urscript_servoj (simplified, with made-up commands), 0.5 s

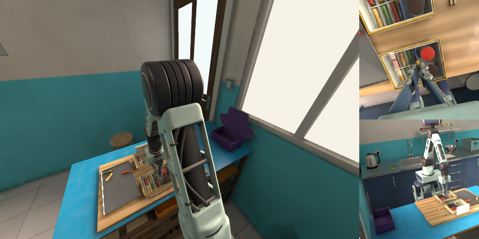R joints 0 21 -3 123 2 37 -4, 420 -15 82, -2 0 -100, -1 -100 0, 7. Torso joints 347. Base. Camera -2 91 687, 75 -42 -51, -49 -87 0
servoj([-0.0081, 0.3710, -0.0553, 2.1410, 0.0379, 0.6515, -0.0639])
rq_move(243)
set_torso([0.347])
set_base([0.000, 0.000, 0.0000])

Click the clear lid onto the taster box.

servoj([-0.0050, 0.4200, -0.0511, 2.1578, 0.0443, 0.5764, -0.0690])
rq_move(255)
set_torso([0.346])
